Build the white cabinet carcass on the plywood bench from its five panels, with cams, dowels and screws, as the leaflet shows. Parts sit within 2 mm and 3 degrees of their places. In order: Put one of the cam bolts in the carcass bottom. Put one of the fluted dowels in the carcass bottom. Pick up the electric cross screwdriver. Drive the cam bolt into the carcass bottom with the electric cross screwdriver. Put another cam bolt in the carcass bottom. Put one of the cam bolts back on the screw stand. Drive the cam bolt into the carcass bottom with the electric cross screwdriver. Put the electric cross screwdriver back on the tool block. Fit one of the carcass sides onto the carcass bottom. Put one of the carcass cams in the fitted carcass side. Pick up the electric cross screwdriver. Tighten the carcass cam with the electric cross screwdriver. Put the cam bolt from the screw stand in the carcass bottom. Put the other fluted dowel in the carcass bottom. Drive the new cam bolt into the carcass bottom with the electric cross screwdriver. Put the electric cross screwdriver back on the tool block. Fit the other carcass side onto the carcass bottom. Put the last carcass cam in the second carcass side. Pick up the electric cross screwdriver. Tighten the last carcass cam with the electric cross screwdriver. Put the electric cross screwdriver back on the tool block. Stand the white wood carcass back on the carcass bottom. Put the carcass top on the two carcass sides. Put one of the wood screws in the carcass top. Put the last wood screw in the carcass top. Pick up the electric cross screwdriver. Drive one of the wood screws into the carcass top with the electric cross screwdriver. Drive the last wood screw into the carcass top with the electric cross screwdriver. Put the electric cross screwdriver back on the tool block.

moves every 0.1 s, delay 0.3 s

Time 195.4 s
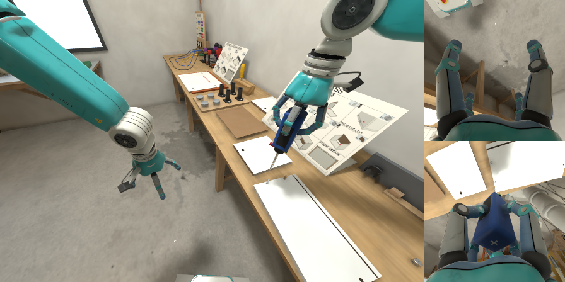C541 R549553319497600499434497425035t500477621i523500621m500525622r476500622e611499275 L457599312494599511412500452126t500572623i573500623m500427623r427500623e423485295 E502542

B498504567
R499498500500499500500 B499506572
L499499499 B498509575
B498511574
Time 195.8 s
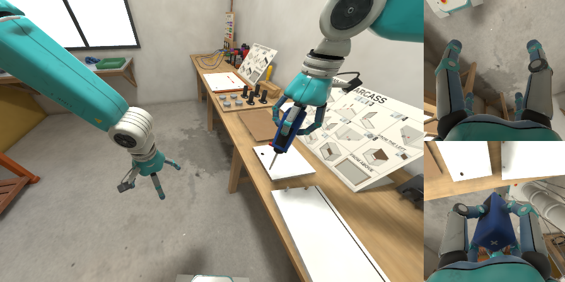C541 R549554319497600500434497425034t500477621i523500621m500525622r476500622e611499275 L457598312494599512412500452126t500572623i573500623m500427623r427500623e424485297 E502542

Ri453500453m500451452 B498514574
L500499500 B498517569
B497519561
B497522553
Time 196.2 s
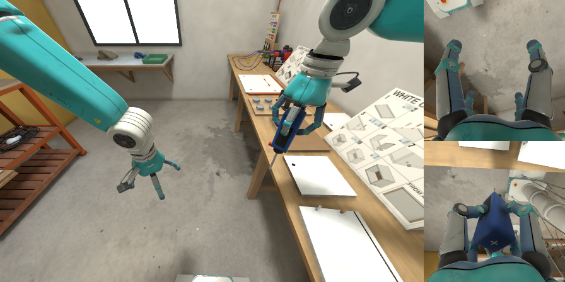C541 R549553319497600499434497425034t500477621i523500621m500525622r476500622e611499274 L457598312494599512412500452126t500572623i573500623m500427623r427500623e424485297 E502542

B498524544
B499526534
B500528522
R501498499
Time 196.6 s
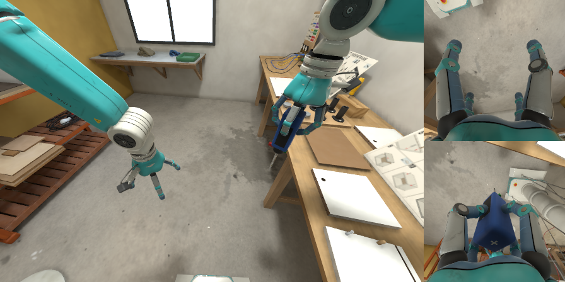C541 R549554319497600499434497425035t500477621i523500621m500525622r476500622e611499276 L457599312494599512412500452126t500572623i573500623m500427623r427500623e423485296 E502542

R501497497 L501498498 B504529506
B509529503
B515530492
R500499503500501500500 B521530475
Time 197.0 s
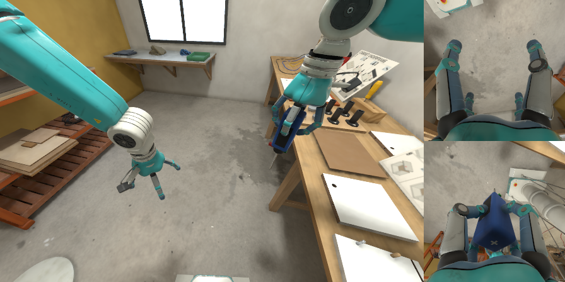C541 R549554319497600499434497425035t500477621i523500621m500525622r476500622e610499276 L457599312494599512412500452126t500572623i573500623m500427623r427500623e422485295 E502542

L502499502 B526529469
B530529465
B533527462
B538526459
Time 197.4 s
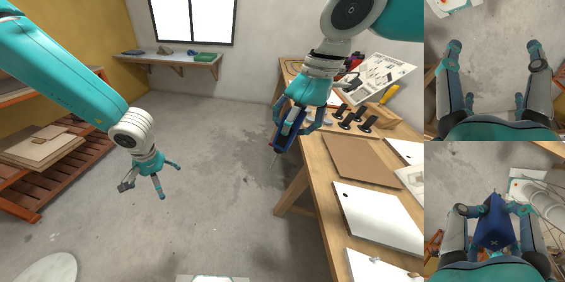C541 R549554319497600500434497425035t500477621i523500621m500525622r476500622e610499276 L457599312494599511412500452126t500572623i573500623m500427623r427500623e422485293 E502542

R500498499 B543525456
B547523454
B550521453
L500499499 B555520452
